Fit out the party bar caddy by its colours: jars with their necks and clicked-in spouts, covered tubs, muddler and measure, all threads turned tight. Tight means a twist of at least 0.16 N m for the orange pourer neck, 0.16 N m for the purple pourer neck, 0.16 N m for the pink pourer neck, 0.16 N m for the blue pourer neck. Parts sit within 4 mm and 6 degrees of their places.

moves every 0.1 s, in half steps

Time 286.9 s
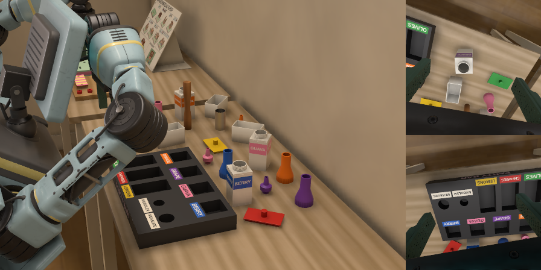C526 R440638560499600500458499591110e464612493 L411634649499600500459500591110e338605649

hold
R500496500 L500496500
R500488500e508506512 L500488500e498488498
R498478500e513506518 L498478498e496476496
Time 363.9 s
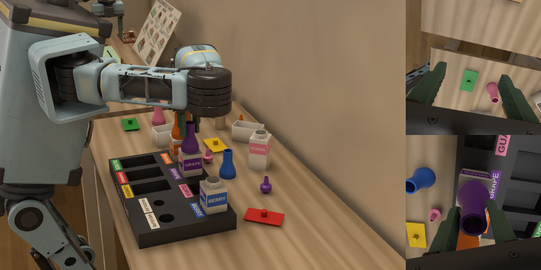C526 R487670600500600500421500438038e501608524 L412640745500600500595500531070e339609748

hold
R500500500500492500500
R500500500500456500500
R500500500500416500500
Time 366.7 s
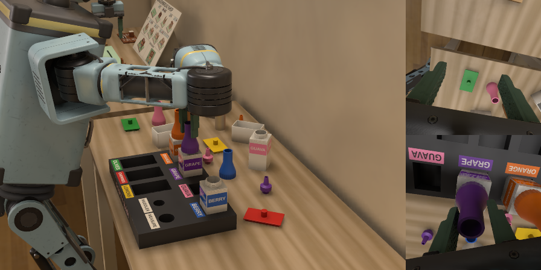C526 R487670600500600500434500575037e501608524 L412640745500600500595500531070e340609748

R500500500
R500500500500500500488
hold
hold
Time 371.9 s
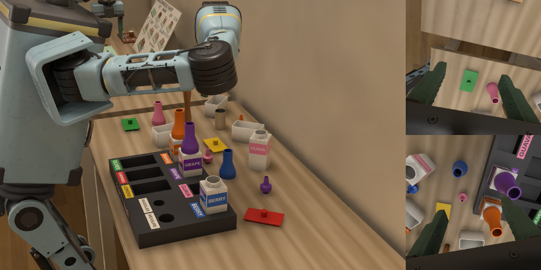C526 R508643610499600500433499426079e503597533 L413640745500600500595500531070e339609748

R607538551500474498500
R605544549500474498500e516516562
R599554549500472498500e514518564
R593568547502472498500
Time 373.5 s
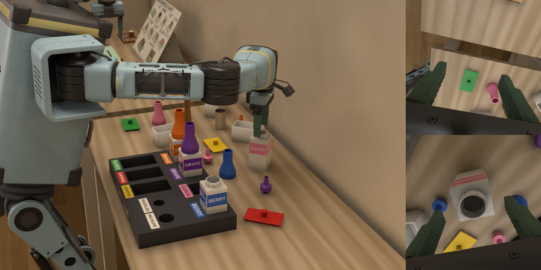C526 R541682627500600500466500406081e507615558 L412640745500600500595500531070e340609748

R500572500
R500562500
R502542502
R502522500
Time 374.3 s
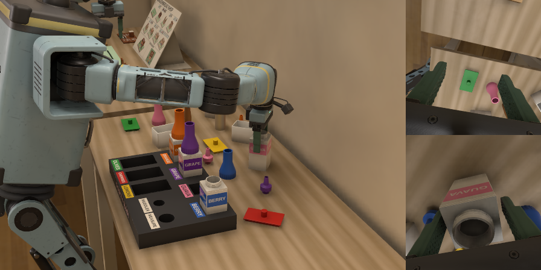C526 R541694627500600500466500406065e507622560 L412640745500600500595500531070e340609748

R500500500
hold
hold
hold
R498482496500500500495
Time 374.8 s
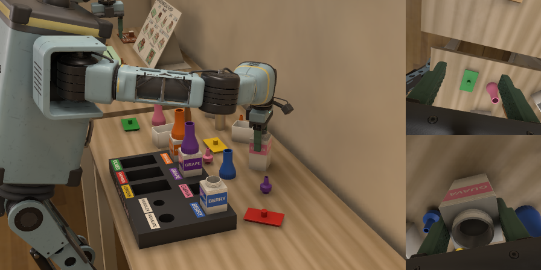C526 R541693627500600500466500406056e507622560 L412640745500600500595500531070e340609748

R494466486
R483456458500492500500
R468458427500480500500e496468412
R459462405500474500500
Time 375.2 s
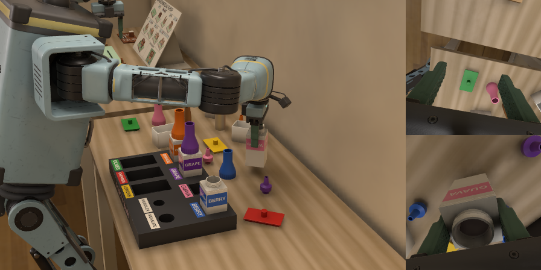C526 R536684615501600500475501403056e507617548 L413640745500600500595500531070e339609748

R455470397500472500500
R451478395498470502500
R449476397498468502500
R443476402500468500500
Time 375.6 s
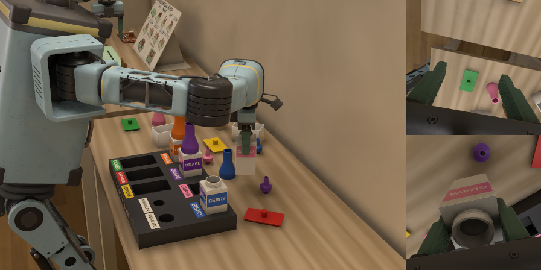C526 R526679593501600500497500400056e501614524 L413640745500600500595500531070e339609748

R435476406500470500500
R424478416498470502500
R412482432498470502500
R403492463500470500500
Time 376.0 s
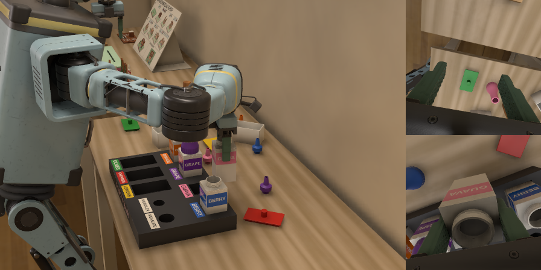C526 R508675576501600500519500402056e488612504 L412640744500600500595500531070e339609748

R404504489500472500500
R430518500498482502500e492502488
R462526501500490502500
R488518500
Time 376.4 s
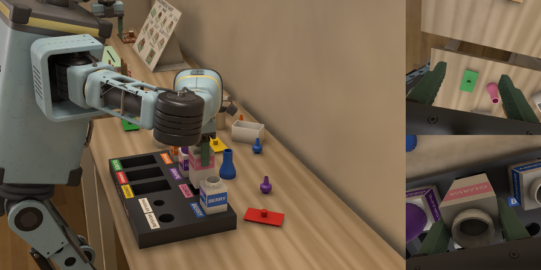C526 R495678576500600500532500405056e485613500 L412640745500600500595500531070e339609748

R496506500
R500502500
hold
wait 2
R500502500
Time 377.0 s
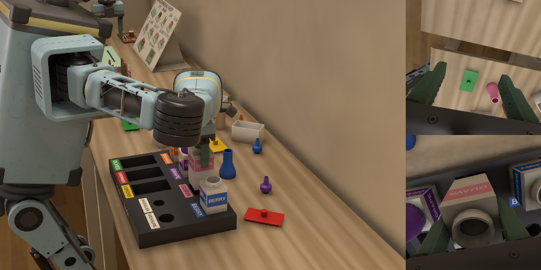C526 R495679576500600500531500405056e485613500 L413640745500600500595500531070e339609748

R500506500
R500510500
R500510500
R500508500
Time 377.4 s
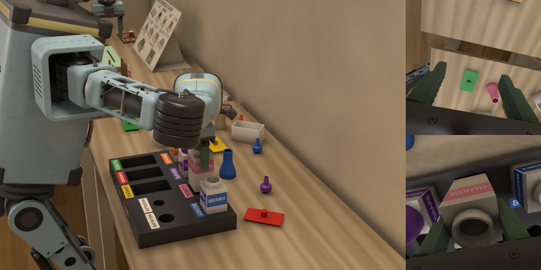C526 R495681576500600500531500405056e485614500 L412640745500600500595500531070e339609748

R500508500
R500510500
R500510500
R500508500
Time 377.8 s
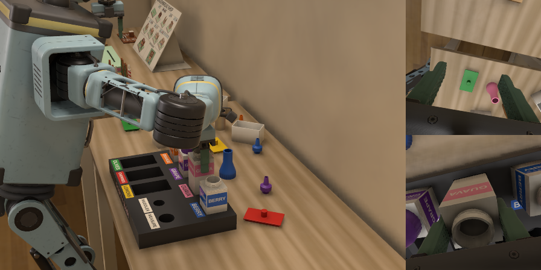C526 R495683576500600500531500405056e485614500 L412640745500600500595500531070e339609748

R500508500
R500508500
hold
hold
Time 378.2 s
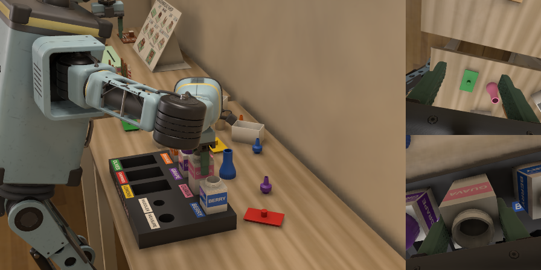C526 R495684576500600501531500405056e485615500 L413640745500600500595500531070e339609748

hold
R500512500
R498526500
R498532500
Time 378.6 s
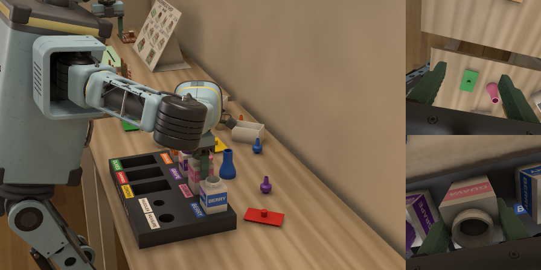C526 R495688576500600500531500405056e486616501 L412640745500600500595500531070e339609748

R500530500500500500500
R500518498
R500506500500500500515
hold
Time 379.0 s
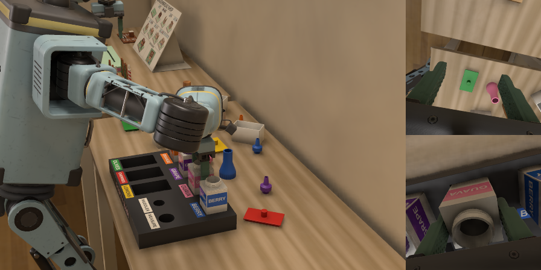C526 R495691576500600500531500405067e486617501 L412640745500600500595500531070e339609748

hold
hold
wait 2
R500482500
R500458500
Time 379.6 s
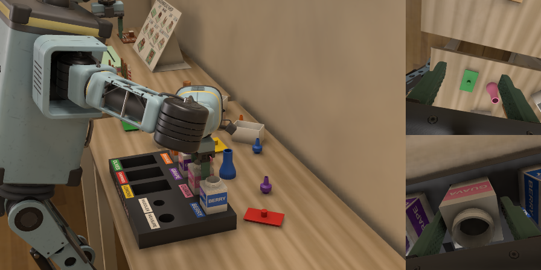C526 R495690576500600500531500405071e486617501 L413640745500600500595500531070e339609748

R504428500e496472496
R508408502
R526400507500502502500
R546408513500504502486
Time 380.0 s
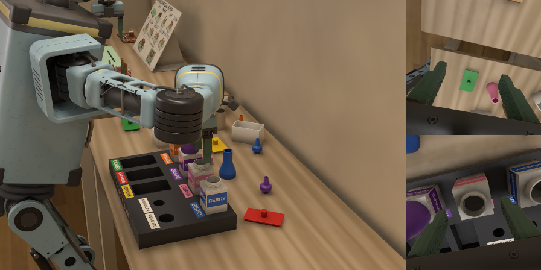C526 R498672576500600500531500405071e485611500 L412640745500600500595500531070e340609748

R577448520498504500500
R599494525498504500500
R607528525
R607542525500502500500e535506551
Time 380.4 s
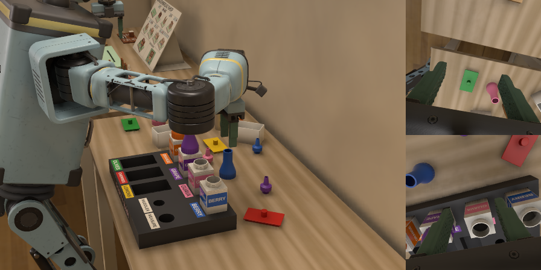C526 R517667581499600500528500404057e492610509 L413640745500600500595500531070e340609748

R603552525500504500500e536508555
R595560523500504498500
R577578518500504498500
R558584514
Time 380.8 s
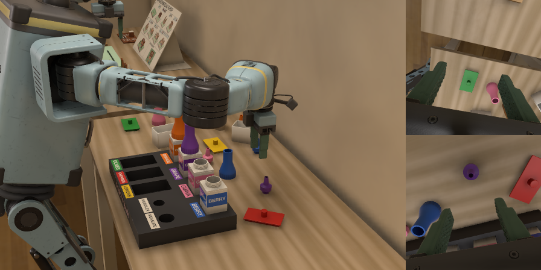C526 R537680586499600500525500403057e499613521 L413640745500600500595500531070e340609748

R532574507
R512554502
R502530500
hold
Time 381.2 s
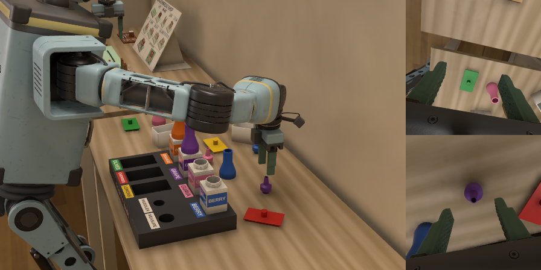C526 R541692587499600500525500403057e501618525 L412640745500600500595500531070e340609748

hold
hold
R502518498
R504540498
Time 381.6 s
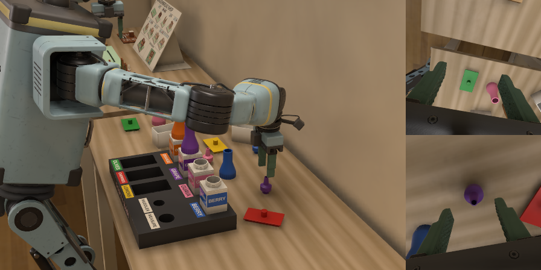C526 R541695587500600500525500403057e501619525 L412640745500600500595500531070e339609748

R504560498
R502568498
R500558500
R500540500e502510510
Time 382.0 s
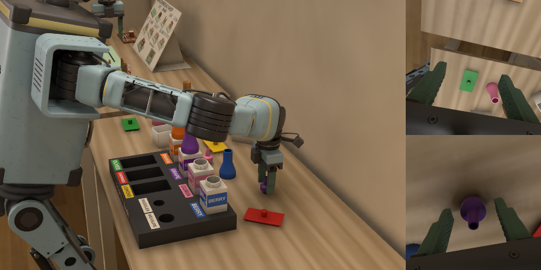C526 R542707587499600500525500403057e501625528 L413640745500600500595500531070e340609748

R500518500
hold
hold
R500500500500502500466
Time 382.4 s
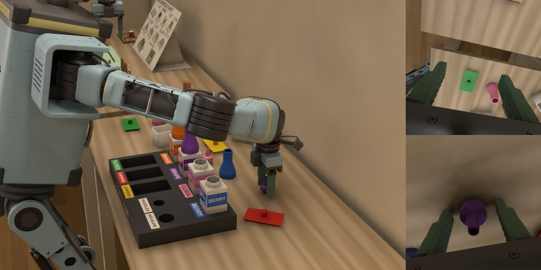C526 R542709587500600500525500403057e501625528 L412640745500600500595500531070e340609748

hold
hold
hold
hold
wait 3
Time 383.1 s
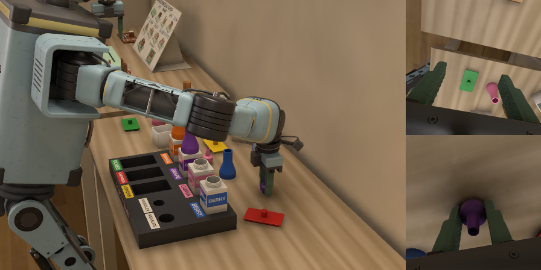C526 R542709587500600500524500403031e501625528 L412640745500600500595500531070e340609748

R500482500
R498460500
R486432502
R468414507500498500500
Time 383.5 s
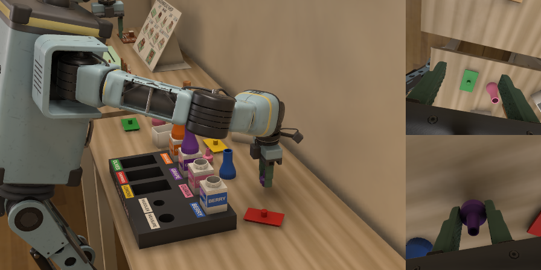C526 R540701587500600500524500403031e501621526 L413640745500600500595500531070e340609748

R446408514
R428414516500496500500
R416422518
R413428520500496502500
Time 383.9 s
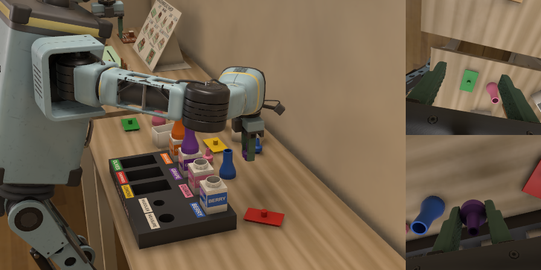C526 R526682591501600500527500404031e498615519 L412640745500600500595500531070e340609748

R411430521500496502500e496470492
R409430521500496502500e498468498
R409428521500496500500
R409430521
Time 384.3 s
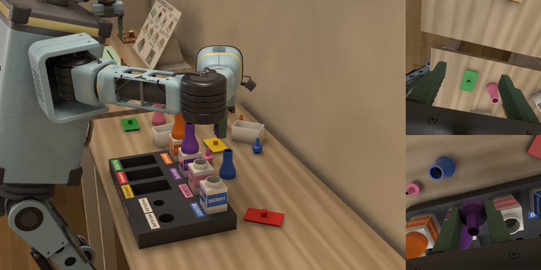C526 R506666595501600501530500405031e498608518 L412640745500600500595500531070e339609748

R411436523498496502500
R417446520
R436472516500498502500
R462498509
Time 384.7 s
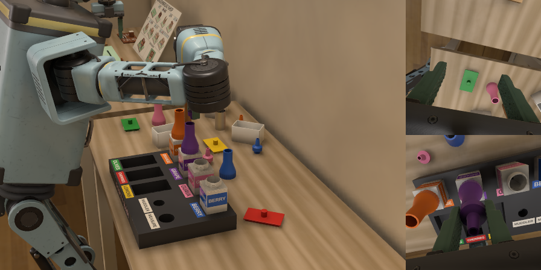C526 R489655599501600500532500405031e500604522 L412640745500600500595500531070e339609748

R482506505
hold
hold
hold
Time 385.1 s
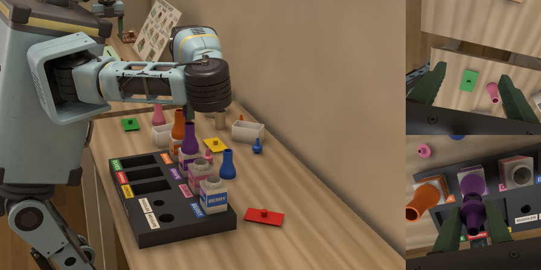C526 R487655599500600500532500405031e500604523 L413640745500600500595500531070e339609748

R502504502
R504508502500500502500
R504510502
R502510502
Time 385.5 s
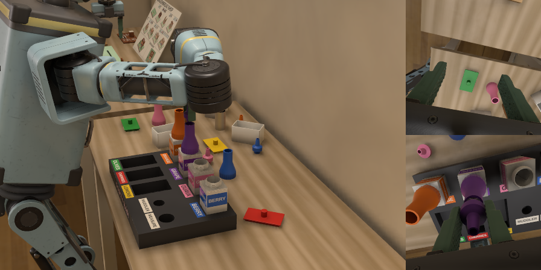C526 R488657600499600500532500405031e500605523 L413640745500600500595500531070e339609748

R500510500
R498512500
R500512500
R500512500e500498500
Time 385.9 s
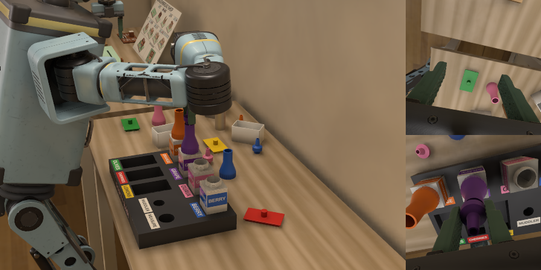C526 R487659600499600500532500405031e500606523 L412640745500600500595500531070e339609748

R500510500
R500510500
R500512500
R500512500
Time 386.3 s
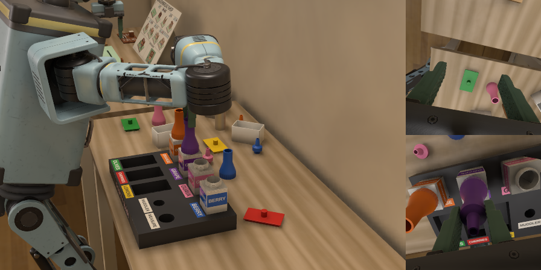C526 R487662600499600500532500405031e500606523 L412640745500600500595500531070e339609748

R500512500
R500516500
R500522500
R500526500
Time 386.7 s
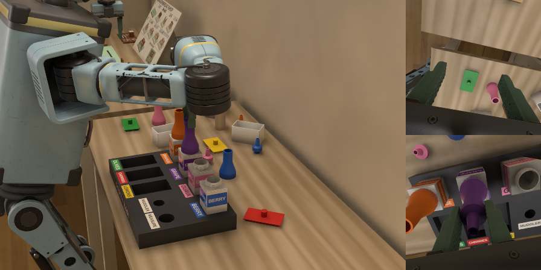C526 R487662599500600500532500405031e500606523 L412640744500600500595500531070e339609748

R500530500
R500534500
R502500500
hold
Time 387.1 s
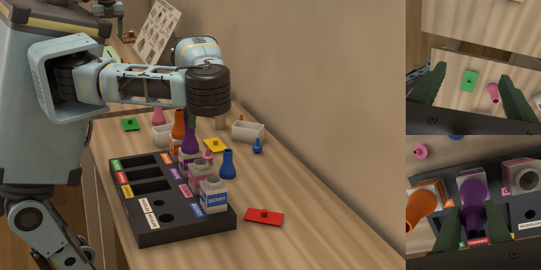C526 R488662600499600500532500405031e500607523 L413641745500600500595500531070e339609748

hold
hold
R498498500
L500502500
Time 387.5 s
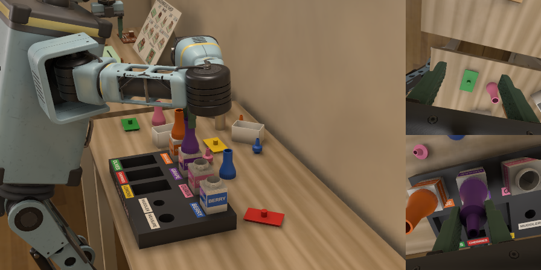C526 R488662600500600500532500405031e500607523 L412640745500600500595500531070e339609748

hold
hold
R498500500500500500514
hold
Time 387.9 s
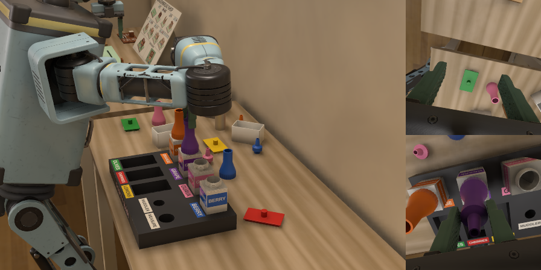C526 R487662600500600500532500405043e500607523 L412640745500600500595500531070e339609748

hold
hold
R500490500
R500474500
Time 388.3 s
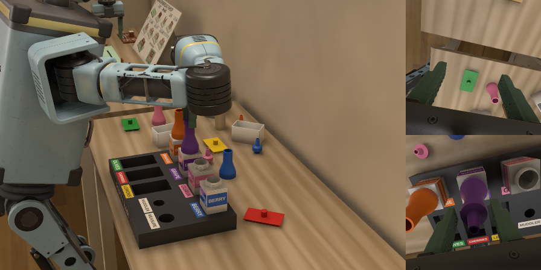C526 R487661600499600500532500405045e500606523 L412640745500600500595500531070e339609748

R504448502500496500500
R514422508500490500500
R536432517500476502507
R567472532500456502500e511490530
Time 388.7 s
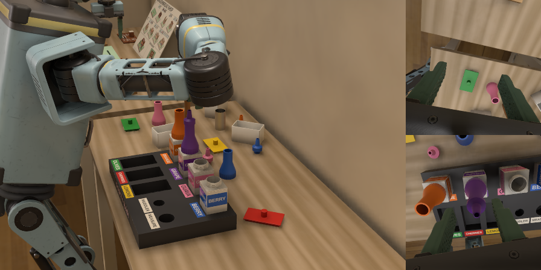C526 R491648601499600501540501409050e500601525 L412640745500600500595500531070e339609748

R585518540498444500500e515506536
R585554540500442498500
R573578534500440498500
R559598526500440500500
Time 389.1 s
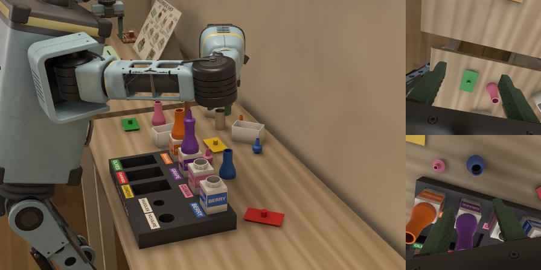C526 R509657610499600500575500434052e504605533 L412640745500600500595500531070e339609748

R541604519500442500500
R524608511502444498500
R510592506502456498500e502534508
R502566500500474498500
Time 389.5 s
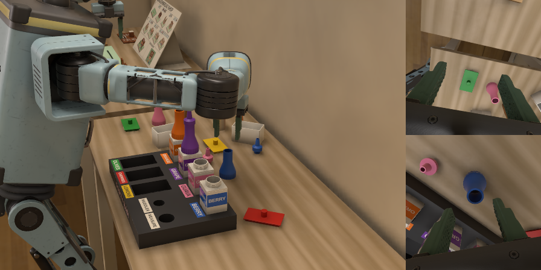C526 R515680613499600500595501470052e505615537 L413640745500600500595500531070e339609748

R500536500500488498500
R500514500
hold
R500502500
hold
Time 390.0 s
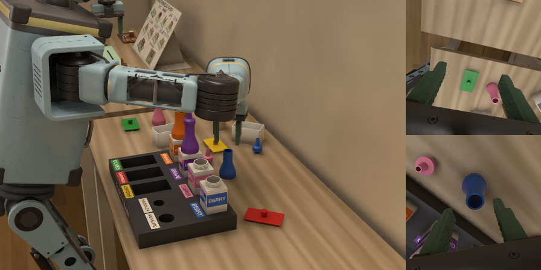C526 R515683613500600500596500473052e505617537 L412640745500600500595500531070e339609748

R500510500
R502524498
R502544498
R502558500502500500500
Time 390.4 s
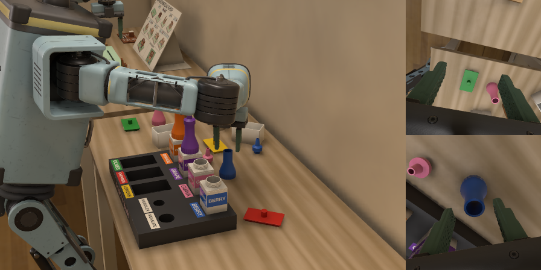C526 R515689612500600500596500473052e505619537 L412640745500600500595500531070e339609748

R502558500
R500544500
R500526500500500500500
R500512500
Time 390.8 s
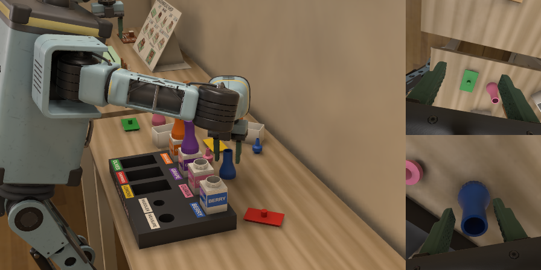C526 R515699612500600500596500473052e504624538 L412640745500600500595500531070e339609748

hold
hold
R500498500500500500471
hold
R500500500
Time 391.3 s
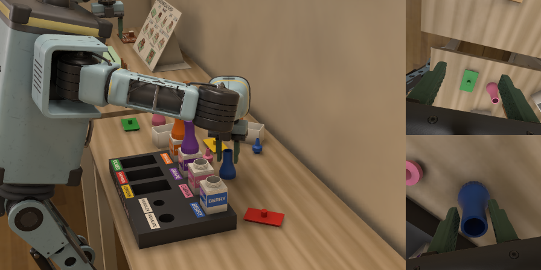C526 R515699612500600500596500473032e504624539 L412640745500600500595500531070e339609748

hold
hold
hold
R500500500500500500495
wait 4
R500482500
R500460498
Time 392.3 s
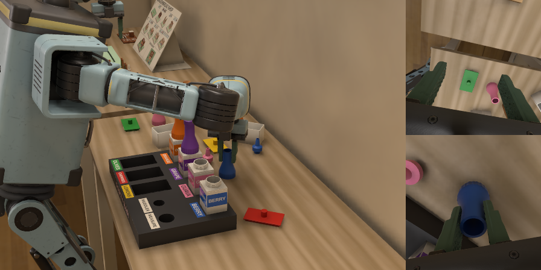C526 R515697612500600500596500473028e504623538 L412640745500600500595500531070e339609748

R498432488500496500500
R493414474500490500500e495454466
R489408452500478500500
R484414428498466502500
